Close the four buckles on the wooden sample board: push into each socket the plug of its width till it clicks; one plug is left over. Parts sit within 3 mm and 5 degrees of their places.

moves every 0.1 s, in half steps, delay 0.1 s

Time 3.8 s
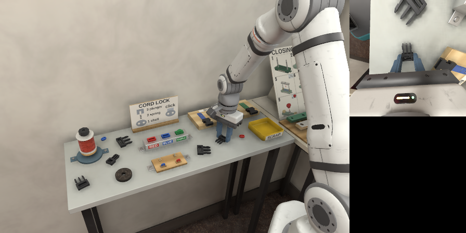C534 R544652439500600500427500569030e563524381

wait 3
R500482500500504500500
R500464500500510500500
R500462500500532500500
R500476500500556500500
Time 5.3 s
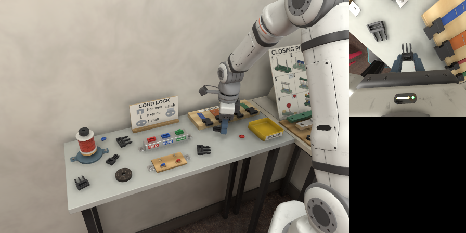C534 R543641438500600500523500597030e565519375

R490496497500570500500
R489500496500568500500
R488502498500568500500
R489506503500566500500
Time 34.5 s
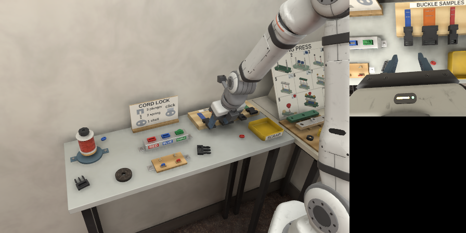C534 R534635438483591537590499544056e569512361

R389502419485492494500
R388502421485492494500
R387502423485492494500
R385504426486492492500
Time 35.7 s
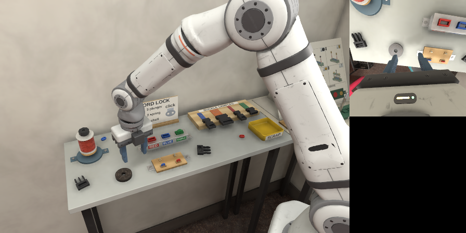C534 R462636395496600508582499558056e533523355

R378504447490492494500
R387506452491496495500
R400508457495498497500
R420512467496498500500
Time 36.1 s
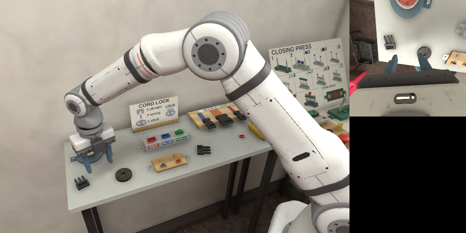C534 R438637385500600501579499561056e516535354

R440516476
R464516487
R480512491
R493508496
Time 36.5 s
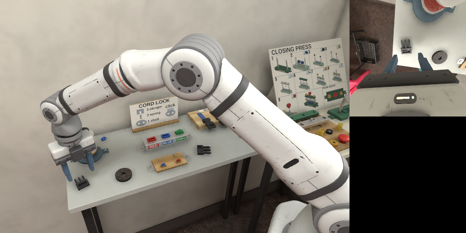C534 R427640381500600500579500562056e507544354

hold
hold
hold
hold
R501516498500500500494
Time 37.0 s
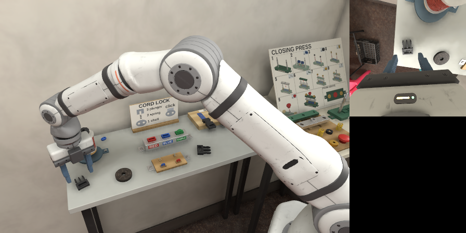C534 R426641380500600500579500562056e506545353

R501534498
R501544498
R501542498
R503534499
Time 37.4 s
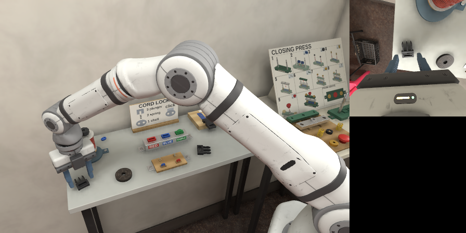C534 R426648380500600500579500562050e505547354

R502526501
R500514500
R500504500
hold
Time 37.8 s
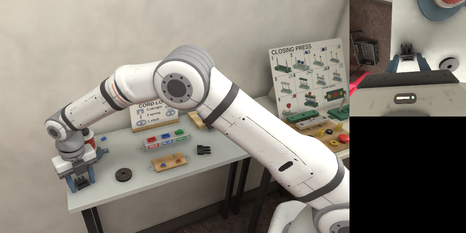C534 R426652380500600500579500562050e503549354

R500498500500500500460
R500500500500500500460
R500500500500500500460
hold
R500498500500500500460
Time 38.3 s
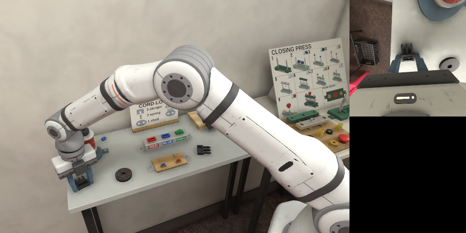C534 R426652380500600500579500562036e503549354

hold
hold
hold
R502480501
R505458503
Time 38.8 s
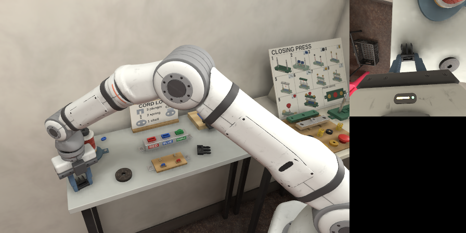C534 R426652380500600500579500562035e503549354

R520440509
R539436520
R570444535498502499500
R597460548
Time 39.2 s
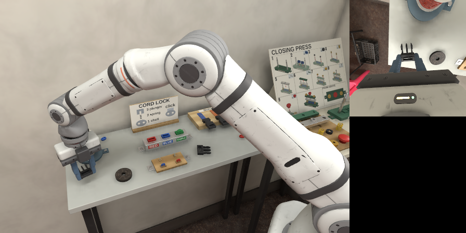C534 R432640383500600500579500562035e509542354

R613480557497504496500
R616492559497506496500
R617498557496506495500
R619498558496506495500
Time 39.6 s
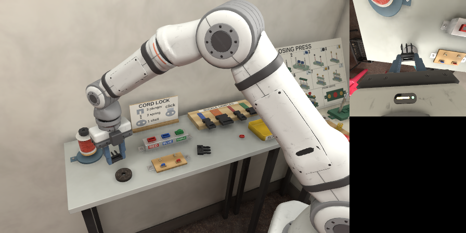C534 R454637394501600498581501559035e522531358

R619498558496506495500
R617500557497508496500
R617500557497508496500
R617498557496506495500
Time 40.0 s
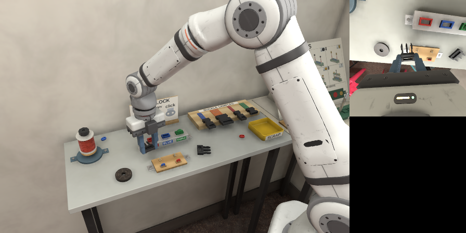C534 R479636406503600495583500555035e535524362

R616498559496506495500
R616500559496506495500
R619500558496506495500
R619500558495506497500
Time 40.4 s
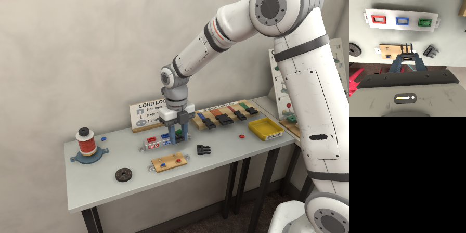C534 R503636418505599491586500551035e546521367

R617500557495508497500
R616498559497508496500
R616498559497506496500
R616498559496506495500
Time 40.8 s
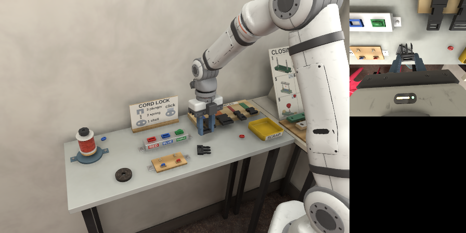C534 R528636429506599488588500547035e557520372

R616500559496506495500
R616500559496506495500
R618500560497506498500
R617500561497506498500
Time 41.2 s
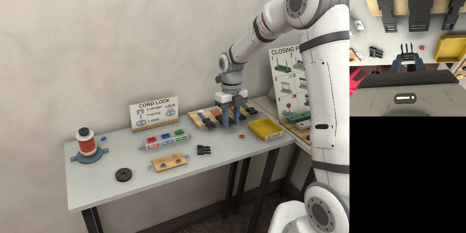C534 R552636441508598484590500543035e566521379

R615502560497506498500
R612504558497504496500
R599510556
R581516555499502497500
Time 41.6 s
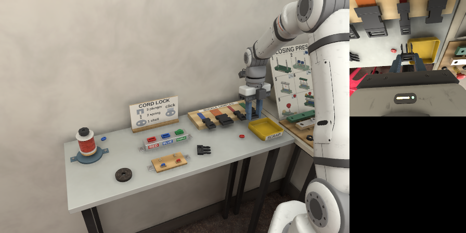C534 R576637453508598481592500540035e576526387

R555526549
R532530541
R513526526
R503516515
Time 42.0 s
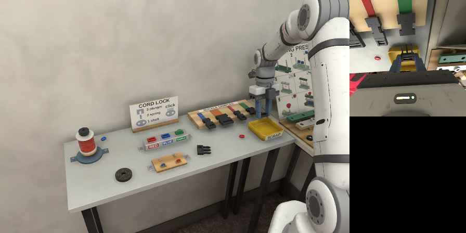C534 R587642462508598480592500539035e582533396

R499508506
hold
hold
R498500499
hold
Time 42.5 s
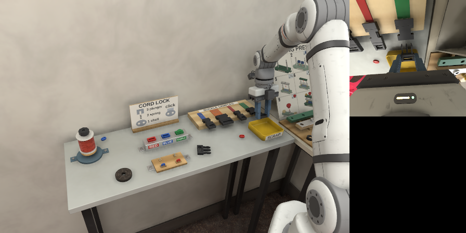C534 R586644463509598481592500539035e582534398

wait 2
R499502502
R500506504
R499506506
R496504507
R495502509
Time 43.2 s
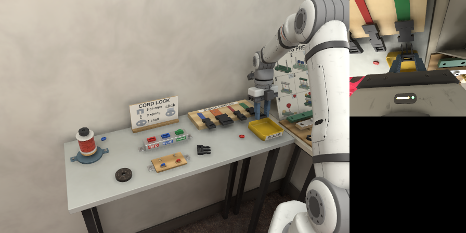C534 R586645464509598481592500539035e582535398

R494502510
R496502511
R496504511502500501500
R496506511510500506500
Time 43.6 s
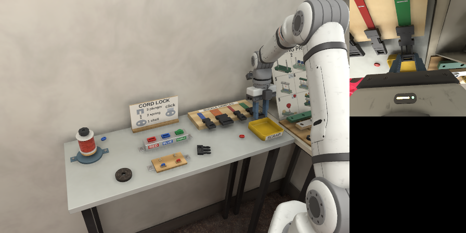C534 R585645466509598481592500539035e581537400

R496508511520500509500
R495508509526500510500
R495506509526500510500
R494504515517500507500
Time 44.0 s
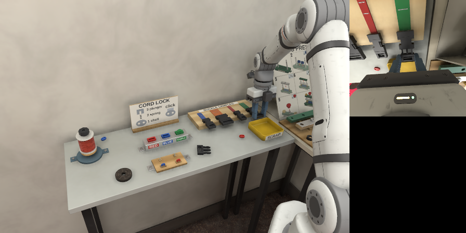C534 R584646468504600493592500539035e582534397

R490502522
R487500527
R488500525
R488500530
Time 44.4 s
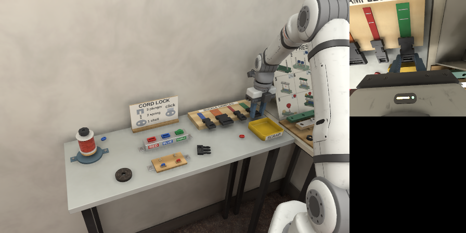C534 R583647471501600499592500539035e582534397

R485500535
R485500535
hold
hold
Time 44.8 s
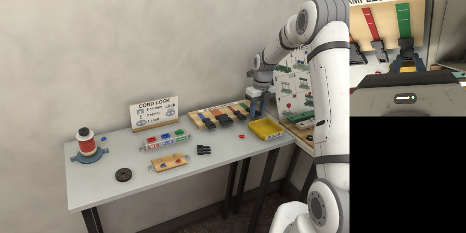C534 R583647472502600496592500539035e582536399

R490500522
R495500509
R500500500
R502500492
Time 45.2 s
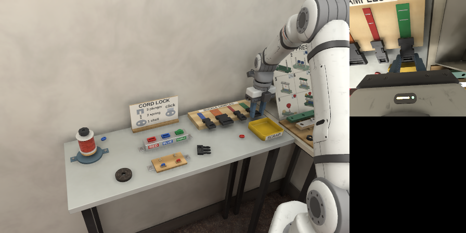C534 R583647472501600498592500539035e582535398

R503500490
hold
hold
R501500494500500500513
R499500497
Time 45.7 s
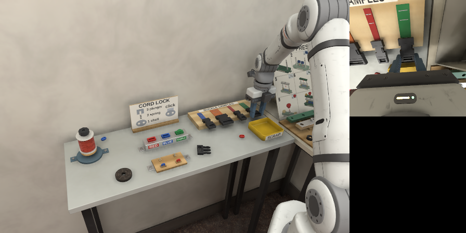C534 R583647472501600500592500539035e583533397

hold
hold
hold
hold
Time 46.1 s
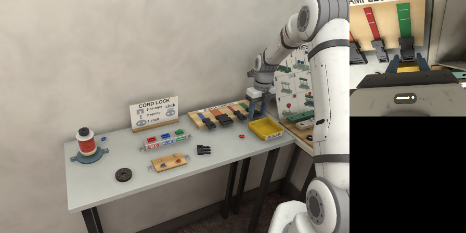C534 R583647471501600500592500539048e583534397

hold
R500482500
R501460498
R506436490
R511424476500500500540
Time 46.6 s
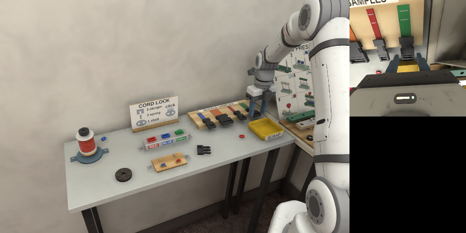C534 R583643471501600500592500539048e583532395

R518420460500500500540
R522424448500500500540
R523438447499500502539
R520452452
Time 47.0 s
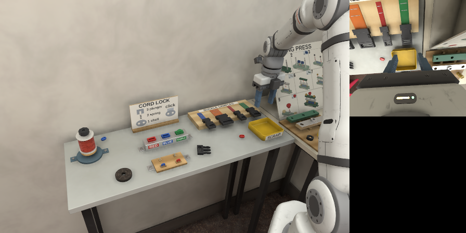C534 R586628464501600500592499539060e584523383

R515466465
R509476475
R505488487
hold
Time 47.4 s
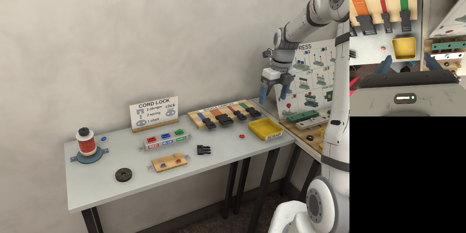C534 R590620456500600500592500539090e585517374

hold
hold
hold
hold
